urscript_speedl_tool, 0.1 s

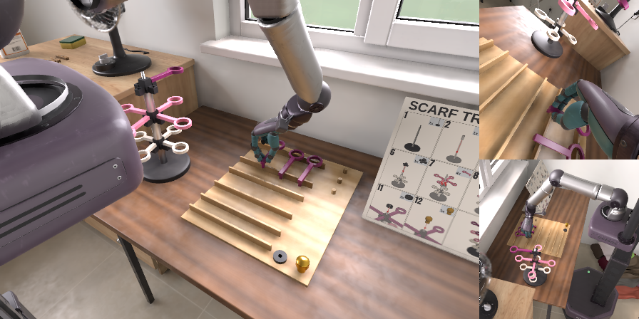R 56 504 660, -1 100 -3, -84 1 55, 7, tips 15 35 124, 24 56 125, 7 58 125, -10 41 58, -22 41 52. Base. Camera 563, -2 61 79, 100 3 0

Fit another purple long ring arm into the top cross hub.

speedl(in_tool([0.109, 0.071, -0.182, -0.33, 0.14, 1.03]), a=5)
rq_move(255)
set_thumb([0.000, 0.000, 0.000])
set_index([0.000, 0.000, 0.000])
set_middle([0.000, 0.000, 0.000])
set_ring([0.000, 0.000, 0.000])
set_little([0.000, 0.000, 0.000])
set_base([0.000, 0.000, 0.00])
